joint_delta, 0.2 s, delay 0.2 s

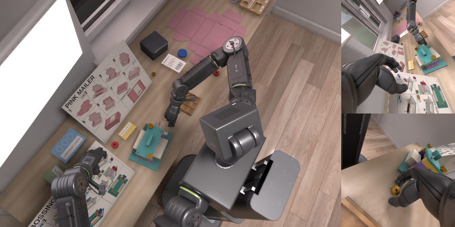R joints 81 66 -115 124 100 -39 -57, 324 -165 14, 0 0 -100, -17 98 0, 40, tips 13 13 105, 20 66 105, 5 66 105, -8 34 56, -18 33 50. L joints 134 74 -112 120 125 -68 -23, 401 221 324, 0 0 -100, -38 92 0, 40, tips 12 -13 104, 20 -66 105, 6 -66 105, -8 -34 55, -18 -33 50. Torso joints 678. Base. Camera 123 236 1178, 19 -34 -92, -85 -53 2

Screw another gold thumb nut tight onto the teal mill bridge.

R498499500499499502499491t500505500i500495500m500495500r500500499l500500500 L500500500500500500500499t500501500i500500500m500500500r500500500l500500500 B500500500
